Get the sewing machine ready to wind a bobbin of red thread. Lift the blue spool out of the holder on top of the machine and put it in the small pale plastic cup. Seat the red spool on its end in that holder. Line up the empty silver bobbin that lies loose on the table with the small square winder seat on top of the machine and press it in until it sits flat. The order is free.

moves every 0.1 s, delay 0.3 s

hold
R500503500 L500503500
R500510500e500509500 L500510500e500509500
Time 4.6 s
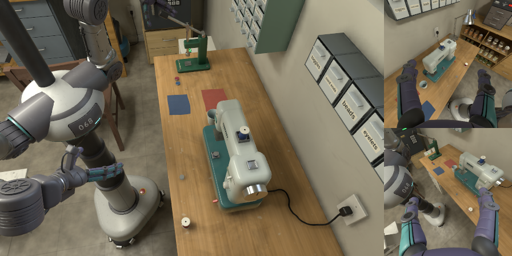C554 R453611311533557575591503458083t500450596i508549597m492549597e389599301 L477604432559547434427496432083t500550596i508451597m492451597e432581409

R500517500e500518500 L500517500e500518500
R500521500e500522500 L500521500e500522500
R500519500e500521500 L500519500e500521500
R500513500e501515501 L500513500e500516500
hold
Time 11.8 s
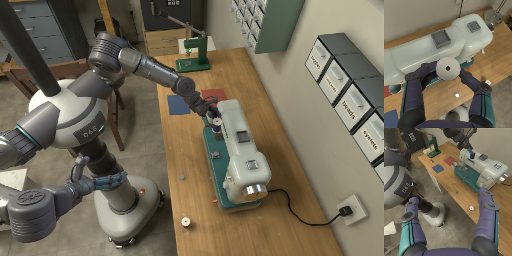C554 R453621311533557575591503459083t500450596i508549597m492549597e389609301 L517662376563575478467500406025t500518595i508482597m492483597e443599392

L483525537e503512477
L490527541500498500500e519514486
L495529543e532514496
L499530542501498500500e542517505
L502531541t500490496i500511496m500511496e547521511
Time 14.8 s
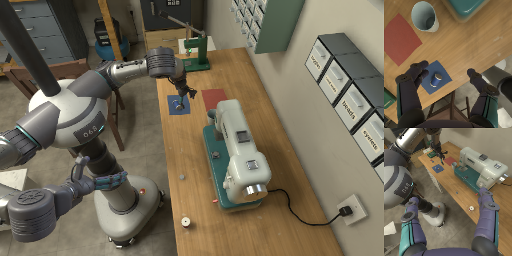C554 R453621311533557575591503458083t500450596i508549597m492549597e389609301 L495708439517598503439513422056t500534596i508467597m492467597e479625401

L490517521510509513500
L489518520511509513500
L490519519511510513500
L491520518510510512500
L491520517510509512500
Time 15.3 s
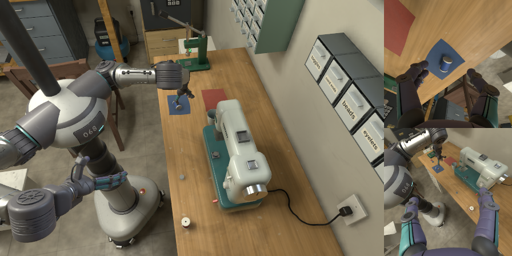C554 R453621311533557575591503459083t500450596i508549597m492549597e389609301 L489717451495598521424510435056t500534596i508467597m492467597e484640400

L492520515510508511500
L495517510508506509500
L497512506505504507500
L498507503503503504500
hold
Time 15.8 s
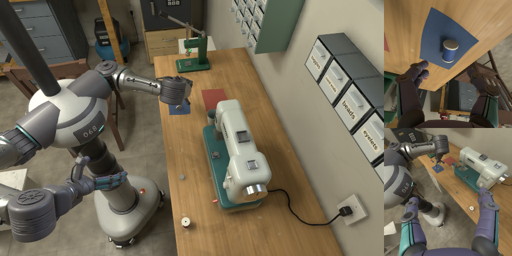C554 R453621311533557575591503458083t500450596i508549597m492549597e389609301 L484727460479589540413503450056t500534596i508467597m492467597e484656399

hold
hold
L500507500500501500500t500496500i500502500m500502500
L500514501t500494500i500505500m500504500
L499519501500502500500e498516503
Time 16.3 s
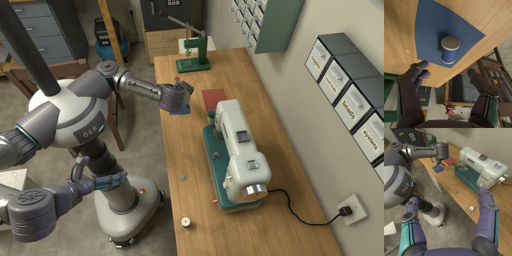C554 R453621311533557575591503459083t500450596i508549597m492549597e389609301 L483730461477586544412500453056t500534596i508467597m492467597e483659399

L499522500500503500500t500497500i500505500m500504500e497518503
L499520500500503500500i500505500m500505500e497515503
L499515500i500505500e498511504
L500509500t500498500i500505500m500505500e499506503
Lt500495500i500505500m500505500e499503500
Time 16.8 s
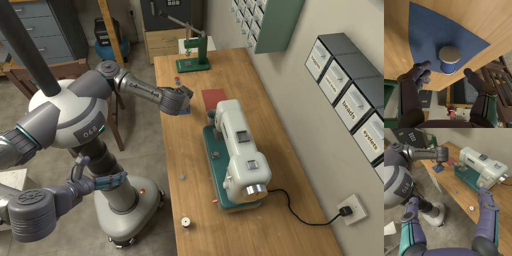C554 R453621311533557575591503458083t500450596i508549597m492549597e389609301 L483739461478586545410500457046t500528596i508472597m492471597e482667400

Li500505500m500505500
Lt500495500i500505500m500505500
L500499500500501500500t500495500i500505500m500505500
Lt500495500i500505500m500505500
Lt500499500i500505500m500506500
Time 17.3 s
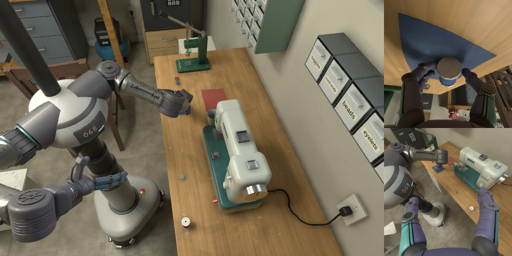C554 R453621311533557575591503458083t500450596i508549597m492549597e389609301 L483742461478586545410500457035t500524596i508479597m492477597e482669401

L499500500t500501500i500501500m500506500
Lt500493499i500505499m500504499
Lt500482494i500511496m500510496
Lt500473489i500518493m500516493
Lt500474488i500519492m500518492
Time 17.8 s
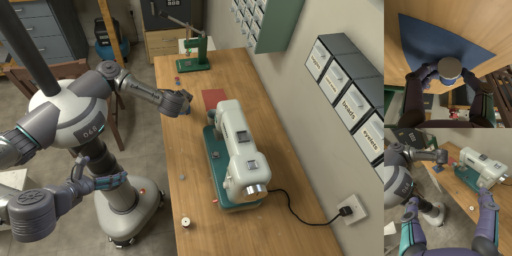C554 R453621311533557575591503459083t500450596i508549597m492549597e389609301 L483742461479586546409500458030t500524596i508482597m492483597e482668401

Li500520492m500520493
hold
L500499500t500476490
L500492500m500520492
L500485500
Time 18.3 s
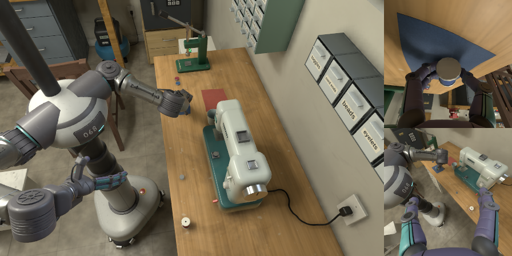C554 R453621311533557575591503459083t500450596i508549597m492549597e389609301 L483742461479586546409500458026t500519595i508483597m492482597e482668401

L500478500
L501474500499499499500
L502476500497498496500e505475502
L502481500494496493500e506473509
L505483498491494489500e507471514
